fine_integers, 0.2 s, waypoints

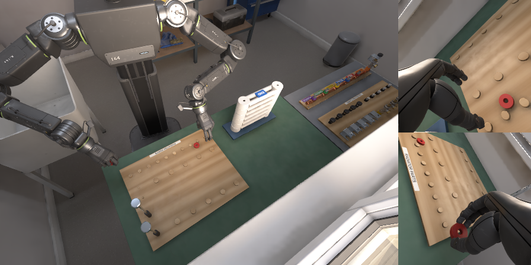R 446 -197 907, 0 1 -100, 67 74 1, 22, tips 12 17 105, 20 52 105, 5 53 105, -8 34 48, -18 35 43. L 436 211 891, 1 1 -100, -98 -19 -1, 65, tips 12 0 105, 20 -78 106, 5 -78 105, -8 -34 55, -18 -33 50. Base. Camera 875 8 1642, -50 21 -84, 35 94 2
44585,-19722,90683,11306,29292,133,2245,1206,1725,10467,1968,5177,10520,496,5283,10532,-783,3440,4824,-1811,3454,4307,43628,21074,89143,-24130,19893,50,6548,1213,-21,10459,1979,-7838,10562,542,-7820,10529,-833,-3384,5543,-1791,-3303,4985,0,0,0

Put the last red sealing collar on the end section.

43679,-25147,92639,13768,28257,-7,742,1282,3056,10225,1891,4659,10391,461,4619,10305,-836,3495,4771,-1811,3554,4310,43241,18492,86029,-24158,19925,-35,6586,1219,-5,10456,1974,-7833,10564,540,-7860,10524,-839,-3419,5552,-1736,-3312,4917,-3,-1,-3
